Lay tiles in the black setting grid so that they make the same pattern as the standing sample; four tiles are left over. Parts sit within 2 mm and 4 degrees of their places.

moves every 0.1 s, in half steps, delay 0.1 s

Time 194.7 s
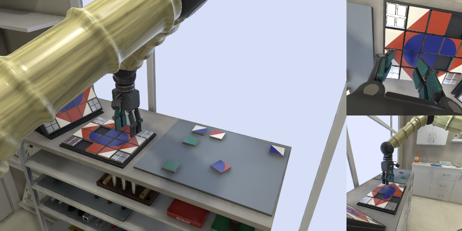C530 R467641474500600500420500560058e506513380

R616500440500514500500e561506418
R616498438500512500500e559510416
R616500440499512498500e554514416
R616500440499512498500e549518418
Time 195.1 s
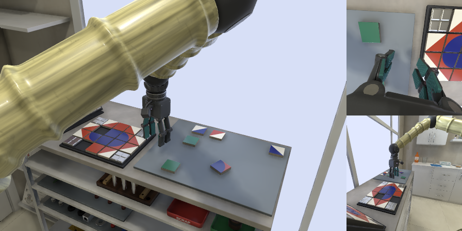C530 R493641460500600500426500567058e519516361

R618500439497512499500e544520418
R617498442499514498500e540522419
R610498445499512498500e535522423
R597500451499510498500e529522434
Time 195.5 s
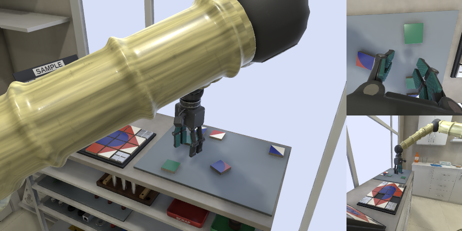C530 R519641447500600500433500574058e529521342

R583502459499510498500e522520449
R567504467499508498500e516518462
R545506477499504498500e509512478
R525508487e504508492
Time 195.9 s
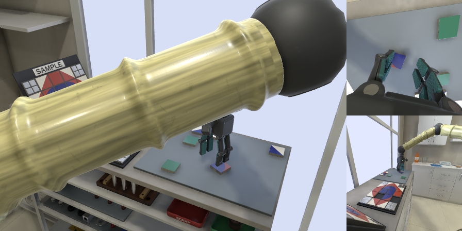C530 R536642438500600500438500578058e533525333

R511506496499502498500e502504499
hold
hold
hold
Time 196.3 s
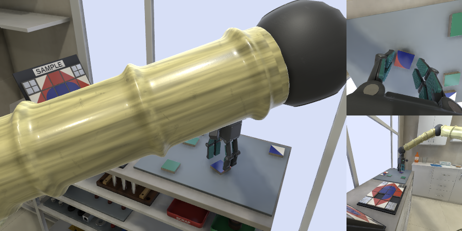C530 R539644437500600500439500579058e533526332

hold
hold
R498498501
hold
